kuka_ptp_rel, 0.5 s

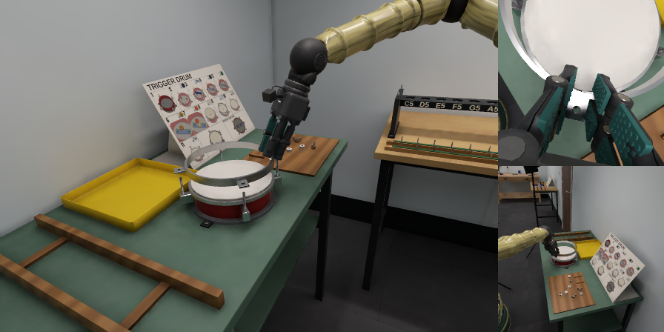R joints 124 49 56 112 -78 -52 15, 759 -171 117, 30 28 -91, 67 -74 0, 21. Torso joints 527. Base. Camera 490 482 417, 41 -80 -44, -90 -43 -6

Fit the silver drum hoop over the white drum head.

PTP_REL {A1 -0.74, A2 0.00, A3 -0.96, A4 0.40, A5 -1.40, A6 1.66, A7 0.62}
GRIP(12.3)
